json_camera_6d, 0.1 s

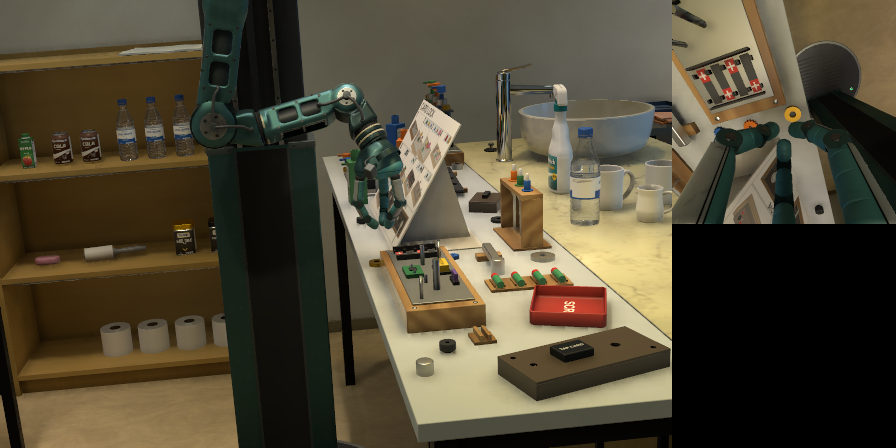R 91 -7 1752, 7 96 26, -74 -13 66, 14, tips 0 -15 153, 13 8 153, -13 7 153. Base. Camera 1373, -7 -96 -26
{"arm": {"position": [0.091, -0.007, 1.752], "rotation": [-0.670, 0.239, -0.703, -0.739, -0.127, 0.661], "gripper": 0.014, "thumb": [0.000, -0.015, 0.153], "index": [0.013, 0.008, 0.153], "middle": [-0.013, 0.007, 0.153]}, "base": [0.000, 0.000, 0.000]}

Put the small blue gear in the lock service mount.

{"arm": {"position": [0.092, 0.000, 1.753], "rotation": [-0.673, 0.241, -0.699, -0.737, -0.130, 0.664], "gripper": 0.007, "thumb": [0.000, -0.011, 0.153], "index": [0.010, 0.006, 0.153], "middle": [-0.009, 0.005, 0.153]}, "base": [0.000, 0.000, 0.000]}
